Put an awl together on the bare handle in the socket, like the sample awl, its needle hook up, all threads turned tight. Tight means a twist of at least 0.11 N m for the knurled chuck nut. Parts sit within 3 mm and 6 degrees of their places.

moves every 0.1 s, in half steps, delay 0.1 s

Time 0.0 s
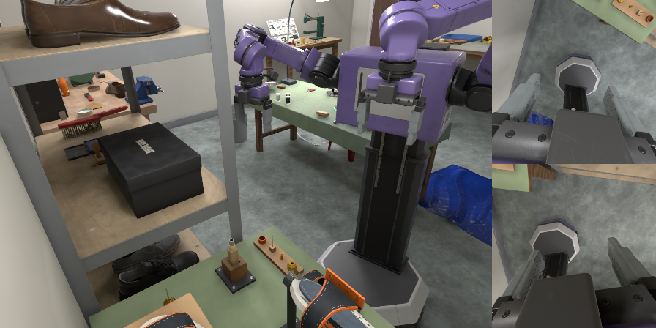C529 R500598487500600500424500565094e504545570 L570578414500600500424500565094e650512439

hold
B500500497
B501500489
B503500476
R498500502 B504500464
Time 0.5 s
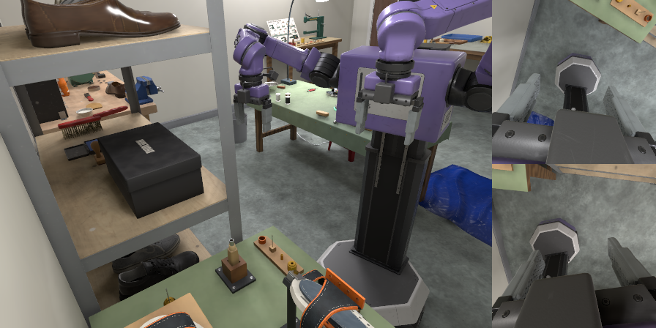C529 R499598490500600500426500567094e505545574 L567578415500600500426500567094e647512438

L496500502 B505500453
B506500443
R500500504 B507500435
L498500502 B508499428
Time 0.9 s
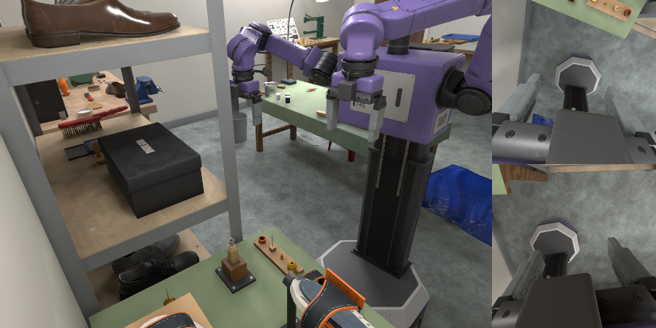C529 R492598508500600500437500578094e512545590 L548578424500600500437500577094e631512434

B509499423
B509499419
R498500502 B509499418
B509499417
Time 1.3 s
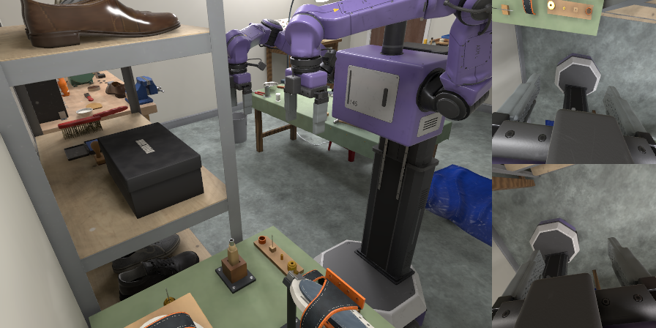C529 R489599537500600500456500590094e526546612 L524579442500600500456500590094e607512434

L502498502 B509499419
B508499423
B508499428
B507499435
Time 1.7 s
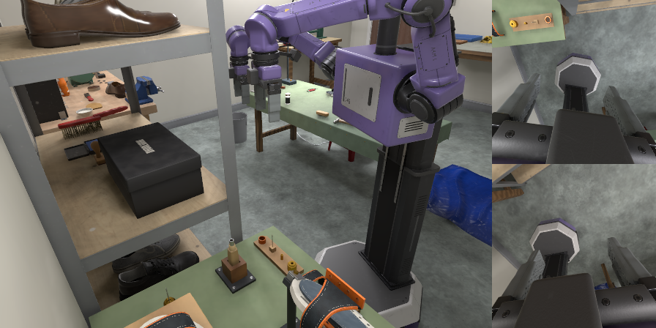C529 R492599565500600500477500597094e545546630 L505578465500600500477500597094e584512438

B506500444
B505500454
R502498496 L502500496 B504500464
B503500475
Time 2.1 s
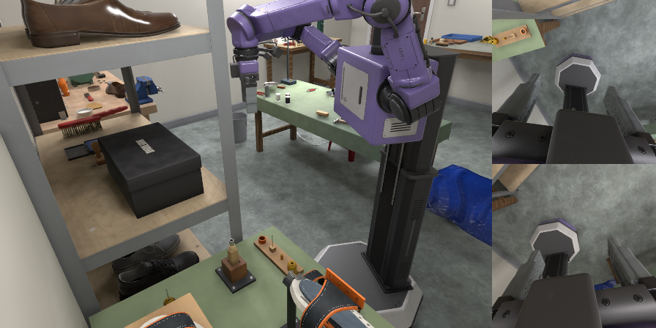C529 R497598582500600500491500600094e559546639 L496578481500600500491500600094e570512443

B501500488
R500500496 L502500496
R500500496
hold
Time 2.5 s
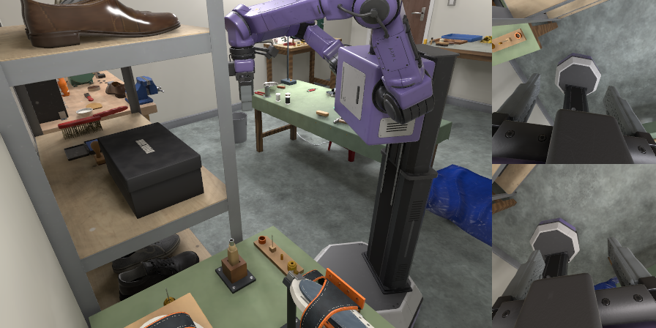C529 R498598584500600500493500600094e561546640 L495579483500600500493500600094e568512444

hold
hold
L511518485500508500460
L526536464500518500460
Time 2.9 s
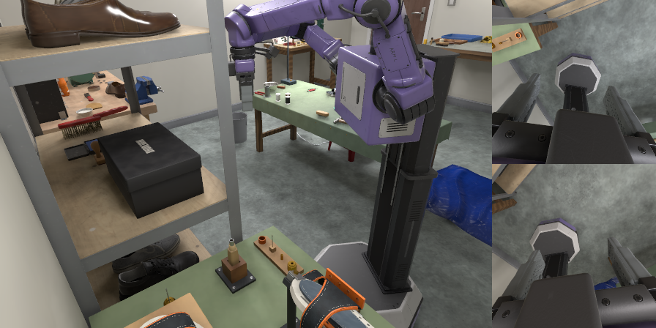C529 R498599584500600500493500600094e560545640 L495579482500600500493500600085e569512443

L545560441500526500460
L556576425500528500477
L563588416500530500500
L563594414500530500500e538528406
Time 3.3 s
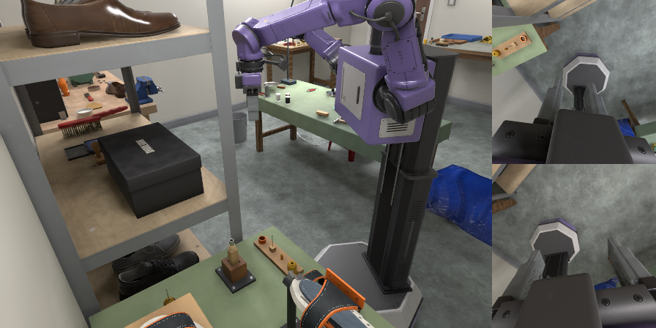C529 R498598584500600500493500600094e560545640 L503589472500600500507500600032e574513433

L561596412500530500500e534536406
L555600411500530500500e531544408
L545604409500530498500e523548416
L535608410500530498500e513556423
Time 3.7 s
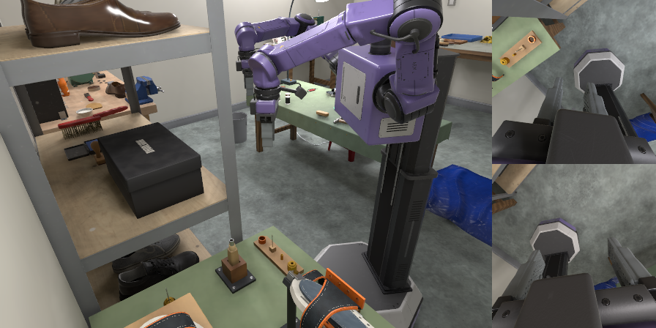C529 R498598584500600500493500600094e560545640 L511605458499600500524500597032e579520418

L515610411500528498500e498560434
L493612414498528500500e485564443
L471612420498528500500e467566454
L455610423498530500500
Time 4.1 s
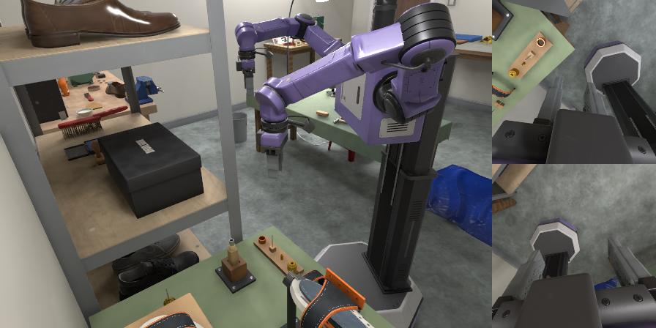C529 R498598584500600500493500600094e560546640 L513620446500600500537499593032e579527410

L445610425500530500500
L444606427500530502500
L450592437500528502500
L459574448498526502500
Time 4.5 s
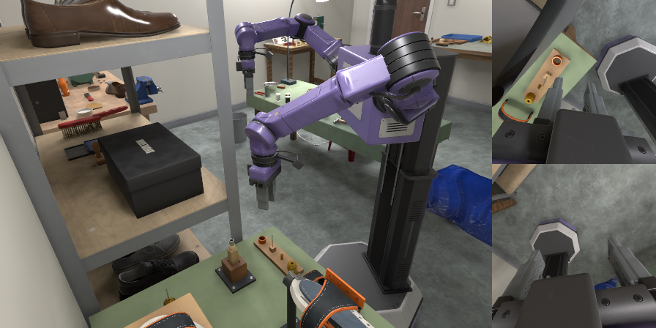C529 R498599584500600500493500600094e560545640 L504639434501600501553499585032e569540405

L472546466498520502500
hold
hold
hold
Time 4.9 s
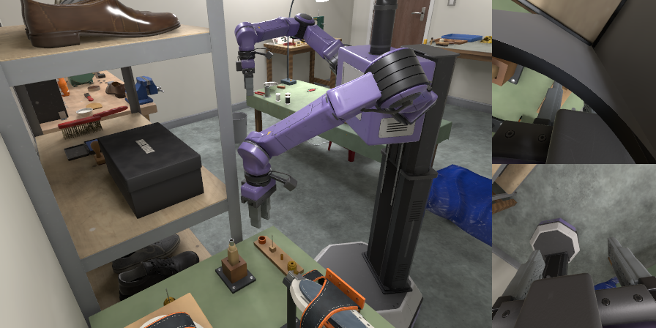C529 R498598584500600500493500600094e560545640 L500645429500600500560500580032e566544404

hold
hold
L500522500e492514498
L500546498e484524499
L500570498e472534502
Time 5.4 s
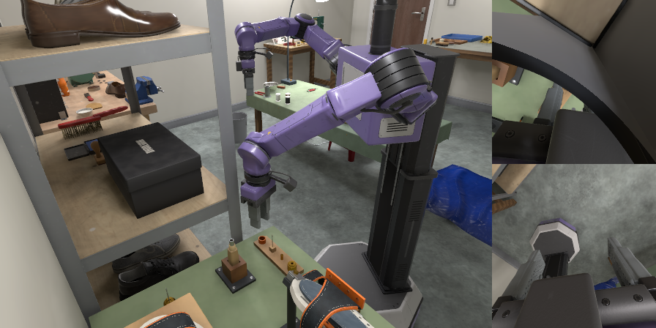C529 R498598584500600500493500600094e560546640 L500646429500600500560500580032e565545404

L500580496e468536504
L500574498
L502558500
L500536500
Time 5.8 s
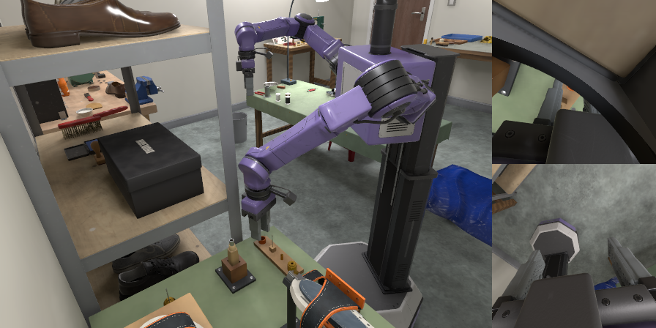C529 R498598584500600500493500600094e560545640 L500658429500600500560500580032e561550405

hold
hold
L500500500500500500467
hold
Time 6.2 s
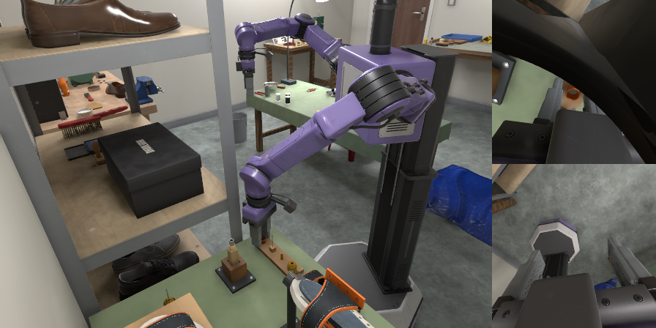C529 R498598584500600500493500600094e560545640 L500661429500600500560500580032e560551405

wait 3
L500500500
hold
hold
L500476500
L500448500
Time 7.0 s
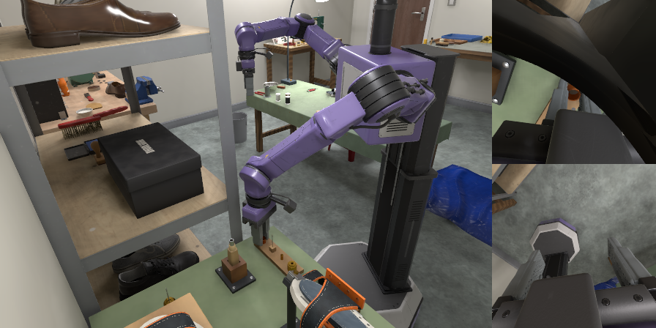C529 R498598584500600500493500600094e560545640 L500661429500600500560500580020e560551405

L500414500e537464490
L500390498e545458489
L495376490e549458489
L487374479e544462493
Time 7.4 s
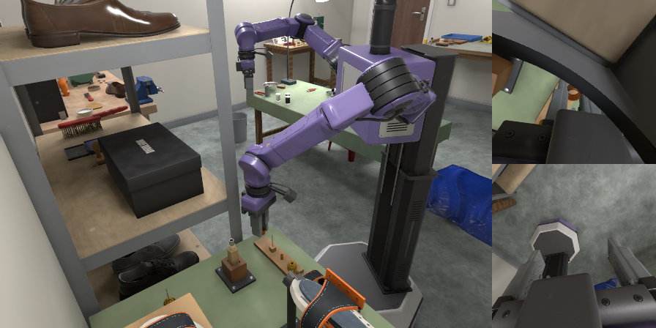C529 R498599584500600500493500600094e560545640 L500651429500600500560500580020e564547404

L471384458e532474496
L456400437
L441424417
L432446404
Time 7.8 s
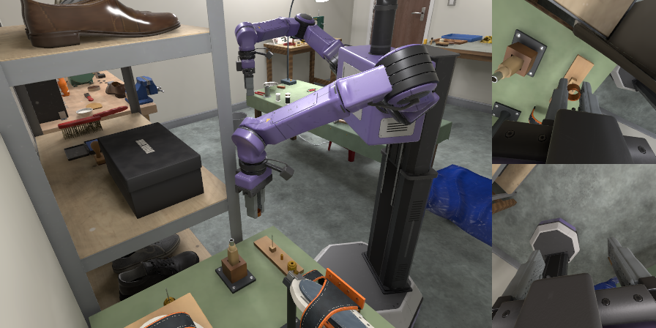C529 R498598584500600500493500600094e560546640 L496630422500600500560500580020e570542403

L428468398
L430482400
L445502421
L463518446
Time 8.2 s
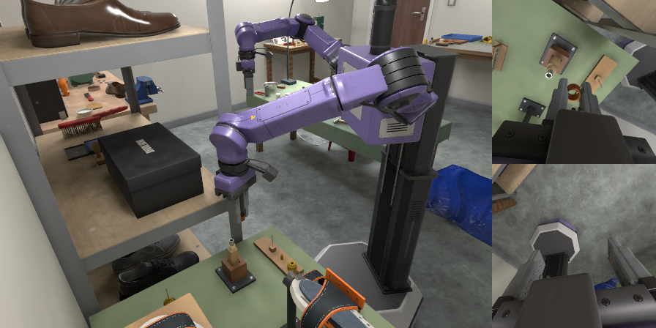C529 R498598584500600500493500600094e561546640 L485625407501600500560499580020e564545405

L480522473
hold
L498506496
hold
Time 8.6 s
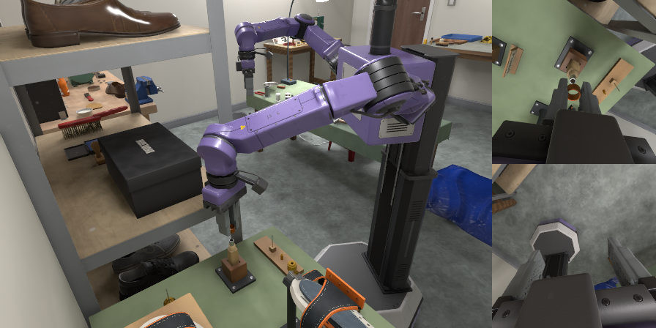C529 R498598584500600500493500600094e560546640 L481628402500600500560500580020e561547406

hold
L502520500
L502538500
L504550500e494524492
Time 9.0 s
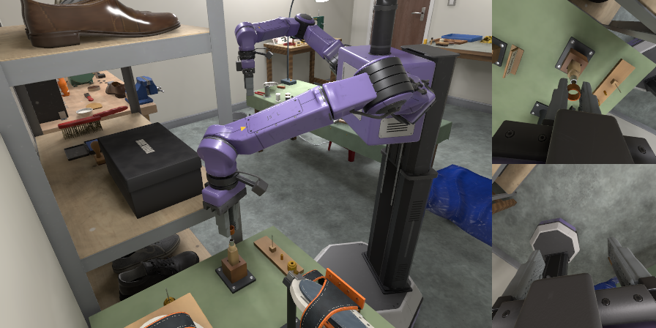C529 R498598584500600500493500600094e560546640 L481629402500600500560500580020e561547406

L502550500
L502538498
L500526500
L500516500
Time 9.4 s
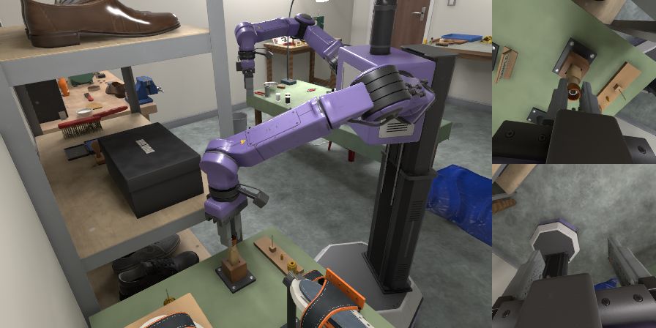C529 R498598584500600500493500600094e560545640 L482637401500600500560500580020e560551405

L500512500
L500508500
hold
hold
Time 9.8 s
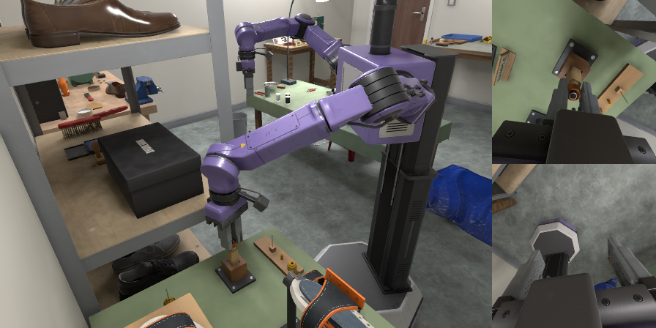C529 R498599584500600500493500600094e560545640 L482638401500600500560500580020e560552405

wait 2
L500510500
L500518500500500500511
L500518500
L500512500
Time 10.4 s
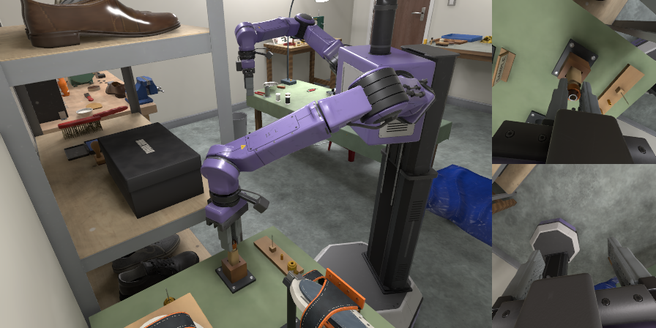C529 R498598584500600500493500600094e560545640 L482640401500600500560500580031e559553405

hold
hold
hold
L500468500
L506440504
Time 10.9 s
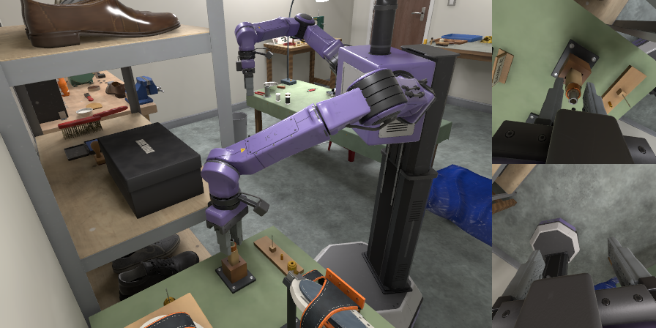C529 R498598584500600500493500600094e560545640 L482641401500600500560500580031e559553405

L535428512
L572442524500500500489
L606476534e597474452
L623510541e607492448
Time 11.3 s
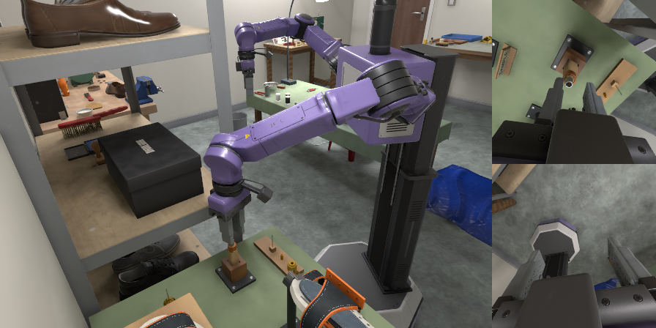C529 R498599584500600500493500600094e560545640 L487631403500600500560501580031e568546402

L627542542e601512448
L619564541e585528455
L590574535
L562574526
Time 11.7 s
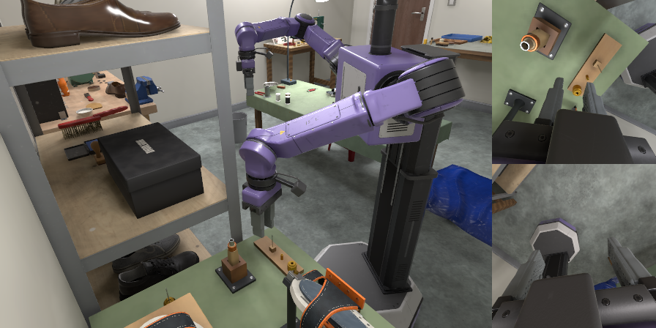C529 R498598584500600500493500600094e560545640 L506637409499600500560501580020e583549394

L531554516
L514530507
hold
hold
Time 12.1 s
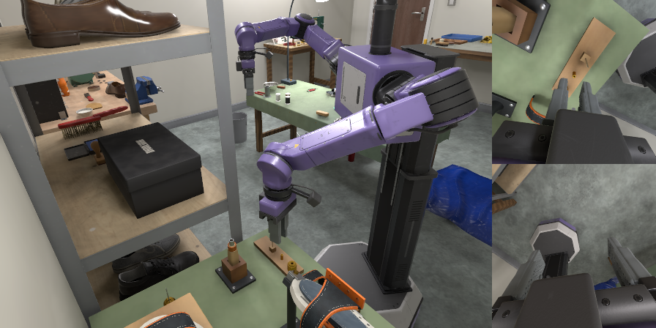C529 R498599584500600500493500600094e560545640 L512645412500600500560500580020e584551393

hold
hold
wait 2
L500534500
L500568500
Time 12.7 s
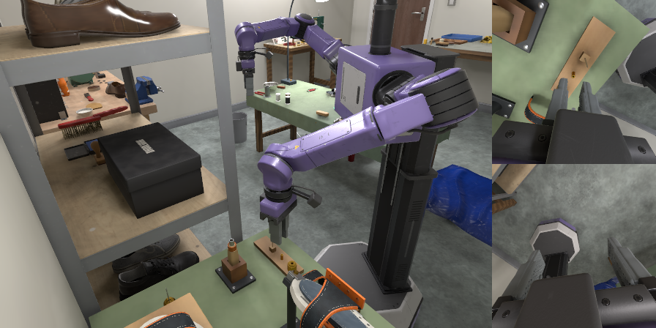C529 R498598584500600500493500600094e560545640 L512646412500600500560500580020e583551393

L500588500e462524504
L500582500e468528502
L500554500
L502530500
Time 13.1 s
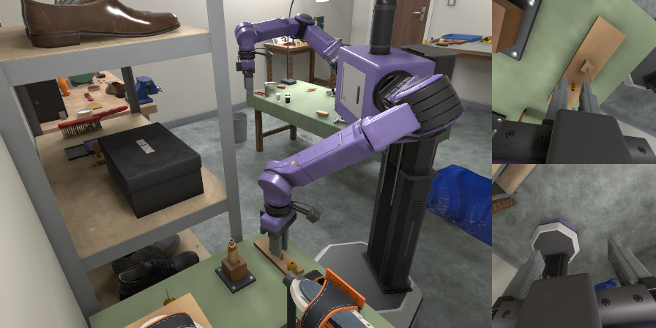C529 R498599584500600500493500600094e560545640 L512658412501600500560500580020e578555394

hold
L500502500500500500480
L500500500
hold
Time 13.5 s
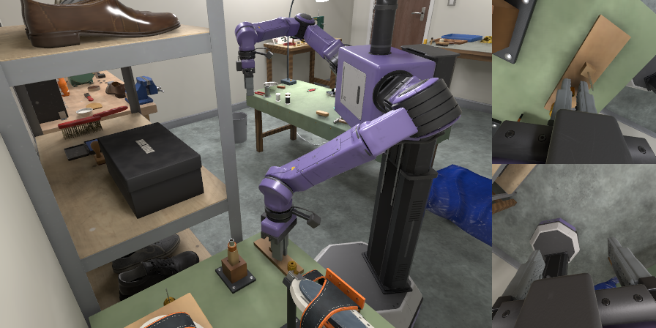C529 R498598584500600500493500600094e560545640 L512660412500600500560500580005e577556394

hold
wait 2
L500470500
L500436500
L498396500
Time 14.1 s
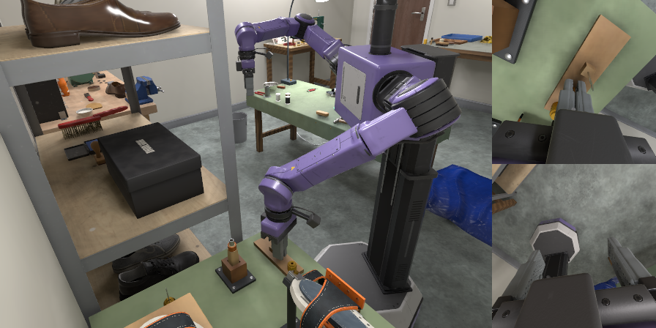C529 R498598584500600500493500600094e560545640 L512659412500600500560500580005e578555394

L494370498e546466497
L476360493e528460506
L453364485e501456518
L420384473e460454532
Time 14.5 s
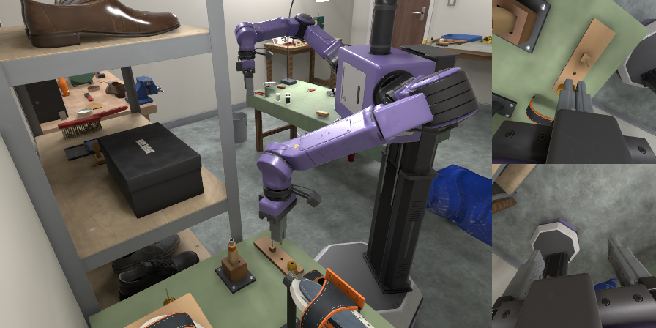C529 R498598584500600500493500600094e560545640 L510639411500600500560500580005e584549394

L392410464e425462545
L371440462e397482552
L365464462
L388494471
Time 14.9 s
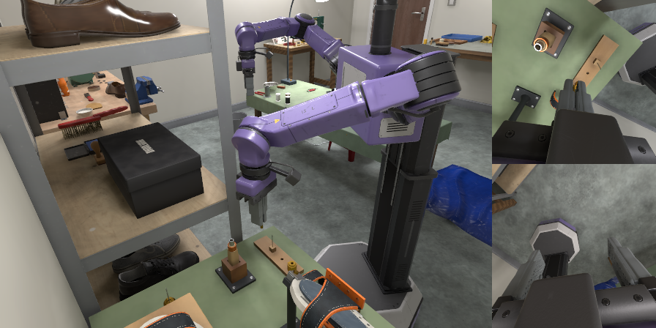C529 R498598584500600500493500600094e560545640 L497625406501600500560499580005e575544399

L419516479
L455522489
hold
hold
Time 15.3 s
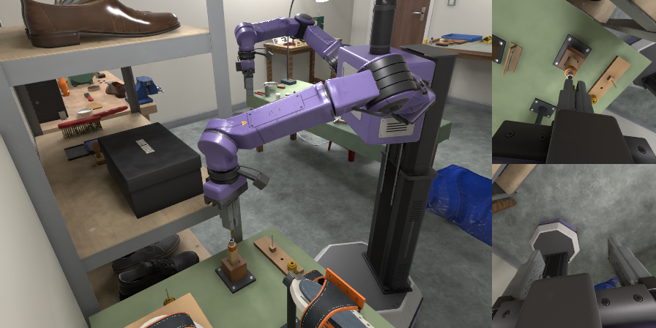C529 R498599584500600500493500600094e560545640 L482626402501600500560499580005e562547406

hold
hold
hold
L500512500
L500520500
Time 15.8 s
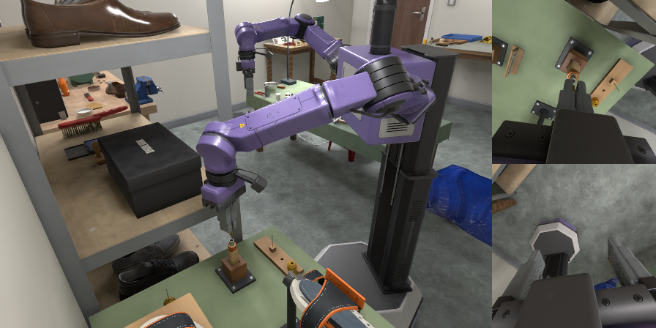C529 R498599584500600500493500600094e560545640 L481626402500600500560500580005e561547406

L500524500
L500522500
L500516500
L500512500
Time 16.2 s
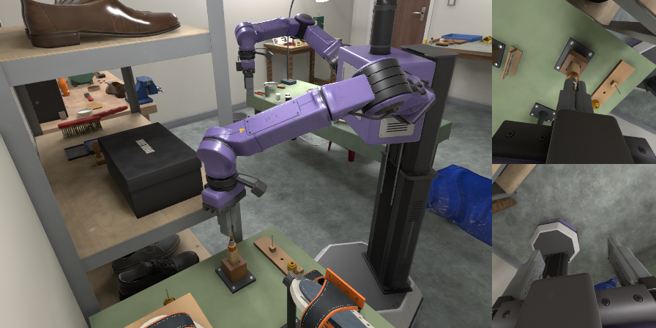C529 R498598584500600500493500600094e560545640 L481630402500600500560500580005e560548406

L500508500
hold
hold
hold
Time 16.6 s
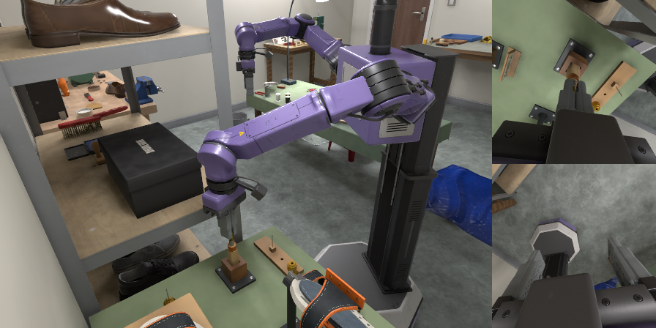C529 R498598584500600500493500600094e560545640 L481631402500600500560500580005e560549406

hold
L500510500
L500520500500500500512
L500520500
hold
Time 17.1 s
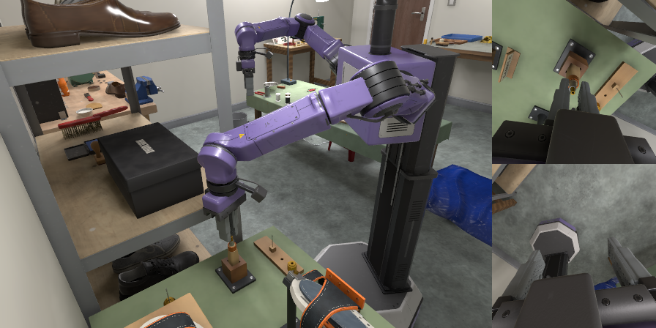C529 R498598584500600500493500600094e560545640 L481633402500600500560500580017e559550406

hold
hold
L502500500
hold
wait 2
